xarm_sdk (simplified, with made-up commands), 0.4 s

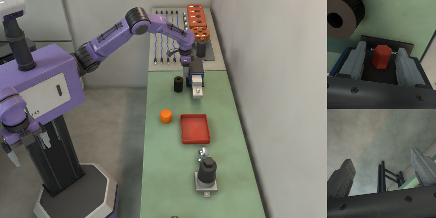R 386 -176 306, 0 0 -100, 0 100 0, 94. L 245 727 76, 4 4 -100, -71 71 0, 51. Base. Camera 1095 -284 1044, -52 51 -69, 71 71 -1
right.set_servo_cartesian([385.7, -175.8, 306.2, 179.9, 0.1, -180.0])
right.set_gripper_position(850)
left.set_servo_cartesian([245.1, 726.9, 76.1, -180.0, 3.1, -135.0])
left.set_gripper_position(458)
base.move(0.0, 0.0, 0.0)

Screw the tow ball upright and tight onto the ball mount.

right.set_servo_cartesian([385.5, -175.8, 306.3, 179.9, 0.1, -179.9])
left.set_servo_cartesian([244.9, 727.0, 84.2, -179.9, 3.2, -135.0])
